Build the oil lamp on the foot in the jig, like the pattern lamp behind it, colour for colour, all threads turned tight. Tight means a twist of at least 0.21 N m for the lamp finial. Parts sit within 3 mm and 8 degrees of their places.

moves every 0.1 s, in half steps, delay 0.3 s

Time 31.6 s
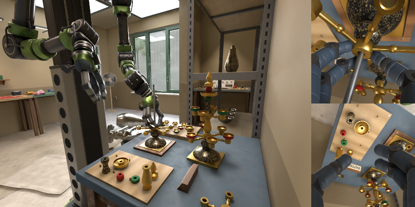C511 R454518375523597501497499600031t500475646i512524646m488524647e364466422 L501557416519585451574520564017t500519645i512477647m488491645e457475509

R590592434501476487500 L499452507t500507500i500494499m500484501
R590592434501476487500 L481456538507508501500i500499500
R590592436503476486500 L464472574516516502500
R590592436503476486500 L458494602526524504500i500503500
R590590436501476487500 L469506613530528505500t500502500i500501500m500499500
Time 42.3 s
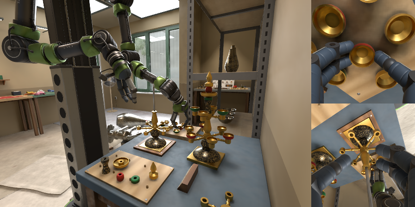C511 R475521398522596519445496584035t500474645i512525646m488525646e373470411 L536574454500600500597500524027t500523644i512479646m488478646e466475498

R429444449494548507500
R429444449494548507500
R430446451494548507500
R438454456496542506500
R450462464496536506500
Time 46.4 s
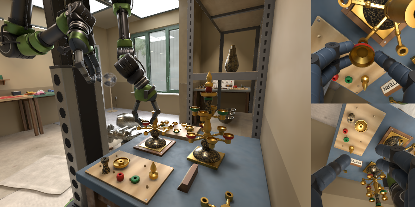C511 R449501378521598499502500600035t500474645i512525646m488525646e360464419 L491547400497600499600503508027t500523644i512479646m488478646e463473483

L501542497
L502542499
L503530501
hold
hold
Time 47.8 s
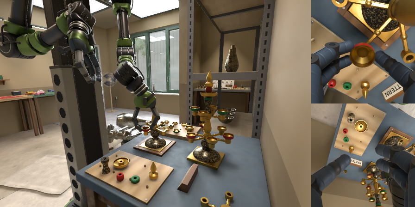C511 R449501378521598499502500600035t500474645i512525646m488525646e360464419 L491554400499600500600501507030t500525645i512478647m488478646e463472481

L500436504500498500500t500502500i500497500m500497500
L479446533500496500500
L456480566502494499500t500501501
L437512593502492499500t500501501i500499500
L429526605502490499500
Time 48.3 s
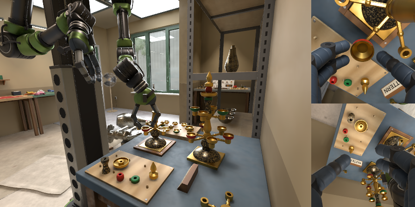C511 R449501378521598499502500600035t500474645i512525646m488525646e360464419 L491549399499600499600501507038t500528645i512473647m488473646e463472482

L429530610500490500500
L430532612500490500500
L442536615501490502500
L462538616501488502500
L508540607501486502500
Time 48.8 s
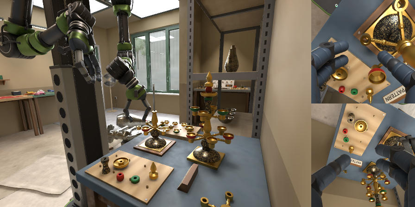C511 R449501378521598499502500600035t500474645i512525646m488525646e360464419 L479548416500600500599500512041t500529646i512472647m488472646e459475499

L554542592500486500500
L594538569500486500500
L616534549502488499500
L628530537502490499500
L632530531502490499500
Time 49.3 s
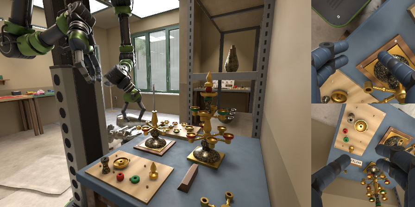C511 R449501378521598499502500600035t500474645i512525646m488525646e360464419 L474555437500600500598500521041t500529646i512472647m488472646e458474517

L636530530500490500500
L633528529499490498500
L621526525501492497500
L602522520501494497500
L569516515501496497500
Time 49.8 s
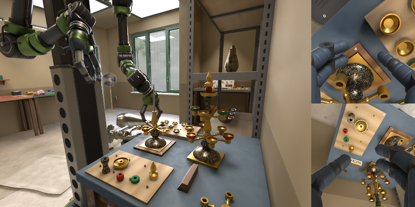C511 R449501378521598499502500600035t500474645i512525646m488525646e360464419 L497561446499600500596501528041t500530646i512472647m488472646e454474515

hold
hold
hold
hold
hold
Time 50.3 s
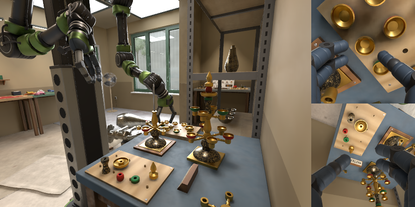C511 R449501378521598499502500600035t500474645i512525646m488525646e360464419 L515564450500600500595500532041t500530646i512472647m488472646e455475508

L506524498
L507544495499500503500
L505556496
L504554498t500495500i500504500m500504500
L504540498500500500500t500494500i500511500m500511500
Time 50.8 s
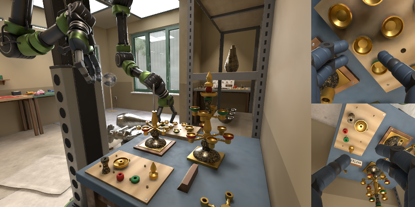C511 R449501378521598499502500600035t500474645i512525646m488525646e360464419 L516565450501600500595499532041t500530646i512472647m488472646e455475508

Lt500494500
L503514501t500494500i500505500m500505500
Lt500497499m500500499
Lt500492497i500505498m500503499
Lt500487496i500509497m500508498
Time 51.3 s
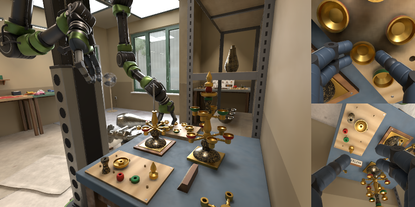C511 R449501378521598499502500600035t500474645i512525646m488525646e360464419 L516573449500600500595500532030t500525646i512478647m488479647e458475504

Lt500486495i500511496m500510497
hold
L503506501
hold
L503502501
L503476501
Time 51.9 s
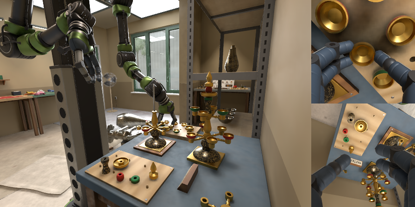C511 R449501378521598499502500600035t500474645i512525646m488525646e360464419 L516574449500600500595500532027t500523645i512479647m488479646e458475504

L504442498500502500500t500490497i500509497m500508498
L499406487499512503500t500492498i500508498m500507498
L494386474500524504500
L485384454500532504500t500490497i500509497
L477398436500534504500t500489496i500510497m500509497
L474432422500530504500t500487496i500511497m500510497
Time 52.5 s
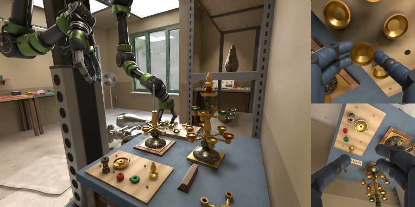C511 R449501378521598499502500600035t500474645i512525646m488525646e360464419 L516566449500600500595500531027t500523645i512478647m488479646e456475507

L473464420500526504500
L482488440
L490498465499510503500
Lt500490497i500510497m500508498
Lt500492498i500508498m500507498
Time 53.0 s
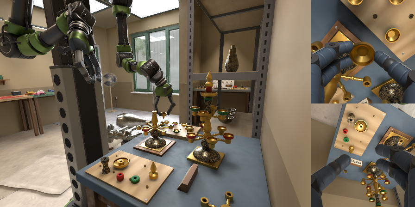C511 R449501378521598499502500600035t500474645i512525646m488525646e360464419 L511548437498600500599502511027t500523645i512478647m488479646e456475508

hold
hold
L506518500497500499500
L506532498
L506540498
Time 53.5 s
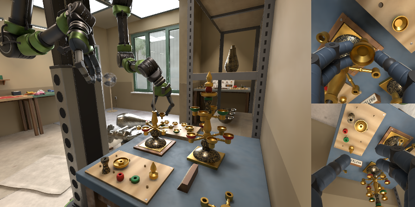C511 R449501378521598499502500600035t500474645i512525646m488525646e360464419 L509547432497600500600503506027t500523645i512478647m488479646e457475506

L504538498
L504528498
hold
L503508501
hold
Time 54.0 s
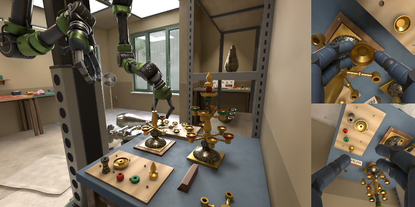C511 R449501378521598499502500600035t500474645i512525646m488525646e360464419 L510552432497600499600503506027t500523645i512478647m488479646e457475506

L503506503500500500500
hold
Lt500494498i500506498m500505498
L503504501t500498500i500502500m500502500
L503502501t500501500i500499500m500499500
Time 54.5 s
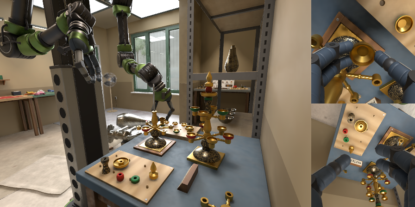C511 R449501378521598499502500600035t500474645i512525646m488525646e360464419 L510553432498600499600502506027t500523645i512478647m488479646e458475505

Lt500502500i500498500m500498500
L504500500t500503500i500497500m500497500
Lt500504500i500496500m500496500
L504496500t500505500i500495500m500494500
L504474500t500503500
L510454502m500497500
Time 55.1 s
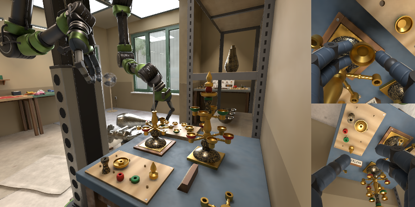C511 R449501378521598499502500600035t500474645i512525646m488525646e360464419 L510553432498600499600502506032t500525645i512476647m488477647e457475506

L538462512500502500500
L572486526500504500500
L599516535502506499500
L612536540501506497500
L614552539501506497500
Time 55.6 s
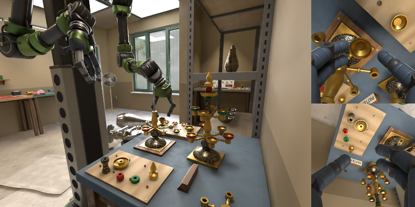C511 R449501378521598499502500600035t500474645i512525646m488525646e360464419 L511548433498600499600502506041t500530645i512471647m488471647e457475507

L610560541501506497500
L608566540501508497500
L605566539
L593560535501506497500
L577550529501504497500
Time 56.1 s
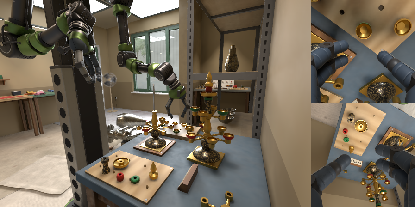C511 R449501378521598499502500600035t500474645i512525646m488525646e360464419 L531553440498600499600502502041t500530645i512471647m488471647e461475501

L552534520501504497500
hold
hold
hold
hold
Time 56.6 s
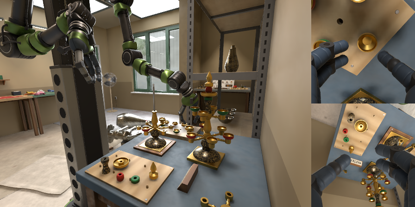C511 R449501378521598499502500600035t500474645i512525646m488525646e360464419 L548564446499600500600501498041t500530645i512471647m488471647e471474494

hold
L504528498
L503548497
L503558497
L503554497t500496500i500505500m500504500
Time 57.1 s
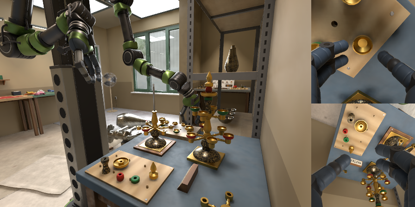C511 R449501378521598499502500600035t500474645i512525646m488525646e360464420 L549564447500600500600500498041t500530645i512471647m488471647e472474494

L502540499t500492500i500508500m500508500
L504526498t500496499i500504499m500503499
L503516501t500498500i500503500m500502500
Lm500505500
Lt500501500i500501500m500504500
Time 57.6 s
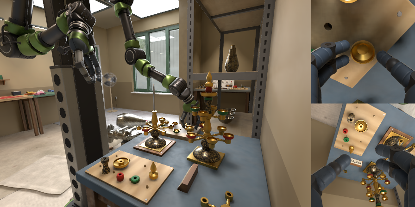C511 R449501378521598499502500600035t500474645i512525646m488525646e360464419 L549573446500600500600500498032t500525645i512476647m488476647e476472490

L504508500m500505500
Lt500495499i500504499m500502499
Lt500489497i500508498m500504498
Lt500485496i500510497m500507498
Lt500487496i500510497m500508498
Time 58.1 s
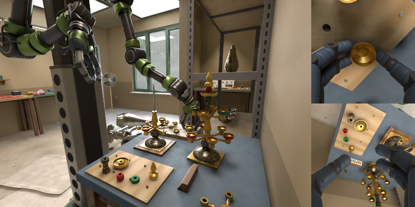C511 R449501378521598499502500600035t500474645i512525646m488525646e360464419 L549574446500600500600500498031t500526645i512477647m488479647e477472490

L503500501i500511497m500509498
L503474501
L500446496
L485430465
L469426431499500503500
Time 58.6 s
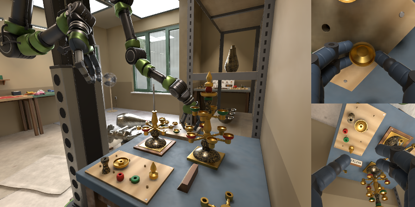C511 R449501378521598499502500600035t500474645i512525646m488525646e360464419 L549574446500600500600500498028t500523645i512478647m488479646e477472490

L454430405
L447432390
L440436387
L432440385500500504500
L421452390
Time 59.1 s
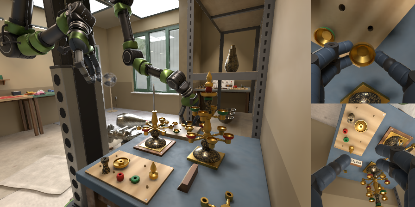C511 R449501378521598499502500600035t500474645i512525646m488525646e360464420 L545561438500600500600500498028t500523645i512478647m488479646e471473492

L410462394
L398474402
L392484408499500503500
L397494424
L414500439500500504500
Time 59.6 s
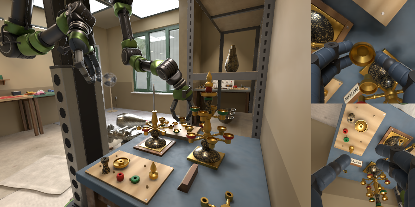C511 R449501378521598499502500600035t500474645i512525646m488525646e360464419 L530549416499600500600501498028t500523645i512478647m488479646e470473486

L443502461
L472502479
L491504493
hold
hold
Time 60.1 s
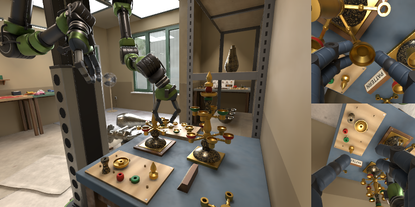C511 R449501378521598499502500600035t500474645i512525646m488525646e360464419 L511547401497600500600503498028t500523645i512478647m488479646e468472480

hold
L503518497499500498500
L502532495498500496500
L503542497
L504542498
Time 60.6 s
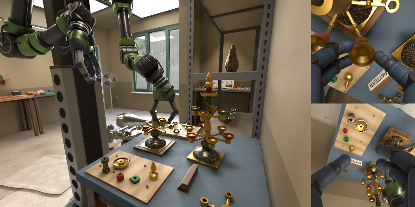C511 R449501378521598499502500600035t500474645i512525646m488525646e360464419 L510547400497600500600503498028t500523645i512478647m488479646e468472480

L502530499
hold
hold
hold
hold
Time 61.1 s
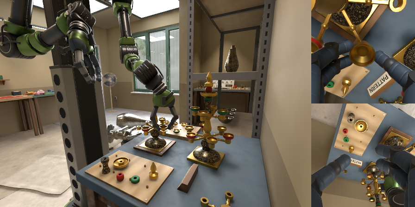C511 R449501378521598499502500600035t500474645i512525646m488525646e360464419 L510554399498600499600502498028t500523645i512478647m488479646e468471478

L504504500t500494499i500506499m500504499
L504502500t500499500i500501500m500501500
Lt500502500i500499500m500499500
L504500500t500503500i500497500m500497500
Lt500503500i500496500m500496500
L503496501t500503500i500496500m500496500
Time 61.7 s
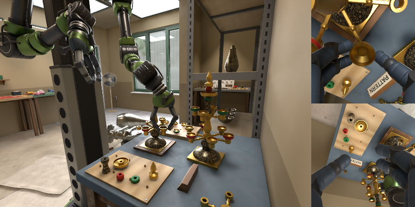C511 R449501378521598499502500600035t500474645i512525646m488525646e360464419 L510554399498600499600501498029t500524645i512477647m488478647e468471478

L503474501i500496500m500496500
L508450503t500502500m500497500
L532442526502494499500
L560446551502488499500t500501500
L577454576502482499500
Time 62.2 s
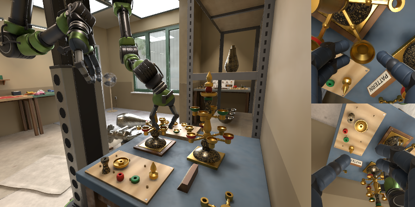C511 R449501378521598499502500600035t500474645i512525646m488525646e360464419 L510551399499600499600501498039t500528645i512472647m488473647e468471478

L578460593500480500500i500500499
L561466609500478500500
L535474620502478499500
L500488626502478499500
L472504624502480499500
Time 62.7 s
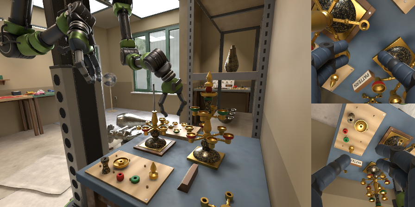C511 R449501378521598499502500600035t500474645i512525646m488525646e360464419 L521540411499600499600501507041t500529645i512471647m488472647e468473485

L454528617502480499500
L446548609502480499500
L446570599502478499500
L446586590502478499500
L447598581502480499500
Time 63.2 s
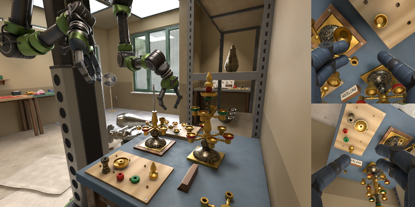C511 R449501378521598499502500600035t500474645i512525646m488525646e360464419 L518540435500600499598500522041t500529645i512471646m488472647e459475502

L451600575500480500500
L455592564500484500500
L466578553500486500500
L478552535
L491530519
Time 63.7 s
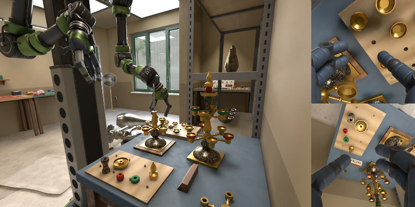C511 R449501378521598499502500600035t500474645i512525646m488525646e360464419 L507556452500600500593500536041t500529645i512471646m488472647e451474515

L499514507
hold
hold
hold
L504524500
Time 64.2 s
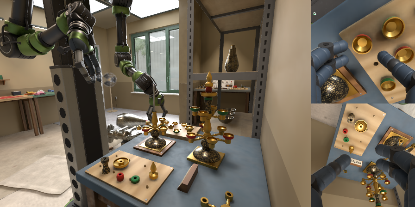C511 R449501378521598499502500600035t500474645i512525646m488525646e360464419 L503564457501600500592499540041t500529645i512471646m488472647e450473518

L504544500501498502500
L504556500
L504552498t500496500i500503500m500505499
L504538498t500490500i500511500
L503524501t500490500m500505500
L503514501t500496500i500504500m500504500
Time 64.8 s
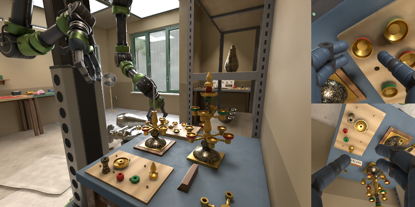C511 R449501378521598499502500600035t500474645i512525646m488525646e360464419 L503569457500600501591500541041t500529645i512471646m488472647e451474516

Lm500499500
Lt500495498i500504499m500503499
Lt500489496i500508497m500506498
Lt500486495i500511497m500510497
hold
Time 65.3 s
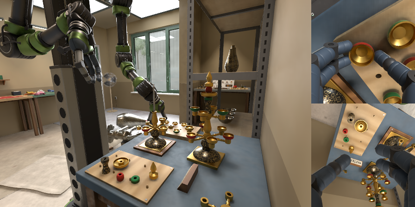C511 R449501378521598499502500600035t500474645i512525646m488525646e360464419 L503574457500600501591500541030t500523646i512477647m488476646e452474514

Lt500492498i500507499m500506499
Li500507498
L503500501
L503474501
L501444497498502501500
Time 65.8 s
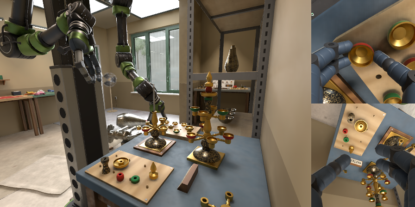C511 R449501378521598499502500600035t500474645i512525646m488525646e360464419 L503574457500600501591500541027t500522645i512477647m488477646e452474514

L493422477498508501500
L481414456499516503500
L471412436499522503500t500490497i500508498m500507498
L465414426500524504500t500489497i500509498m500508498
L461422417500528504500t500488496i500510497m500509497
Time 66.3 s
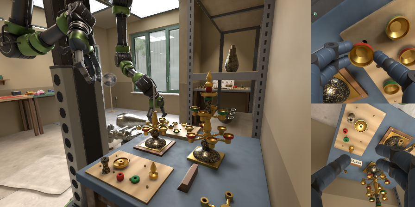C511 R449501378521598499502500600035t500474645i512525646m488525646e360464419 L502565455500600500592500539028t500522645i512478646m488477646e451474517

L461432412498528505500
L463458416498526505500i500511497
L468480429497520503500
L478496453499512503500
L489502474t500491497i500509497m500508498
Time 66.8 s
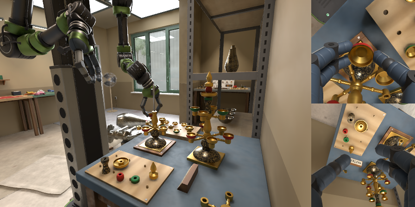C511 R449501378521598499502500600035t500474645i512525646m488525646e360464419 L495549440498600499598502522027t500521645i512477646m488477646e454474517

Lt500493498i500507498m500506498
hold
hold
Lt500492498
hold
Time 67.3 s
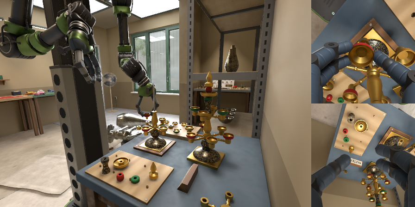C511 R449501378521598499502500600035t500474645i512525646m488525646e360464419 L490547432497600499599503515027t500522645i512478646m488477646e456474513

L504502500
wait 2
L506512500504500498500
L508522499507500495500
L508528499
L506530500
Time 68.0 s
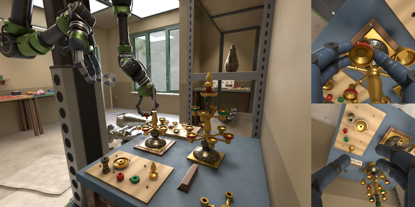C511 R449501378521598499502500600035t500474645i512525646m488525646e360464419 L490547432497600499599503515028t500522645i512478646m488477646e456474513

L504528500
L504528500
L504520500
hold
hold
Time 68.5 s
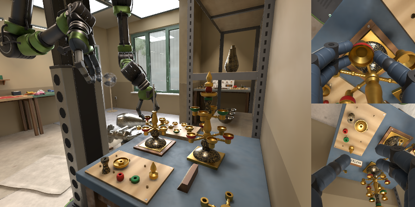C511 R449501378521598499502500600035t500474645i512525646m488525646e360464419 L491552432499600502599501515028t500522645i512478646m488477646e457475510

hold
hold
Lt500496499i500504499m500503499
L504502500t500501500i500501500m500501500
L504500500t500502500i500498500m500498500
Lt500503500i500497500m500497500
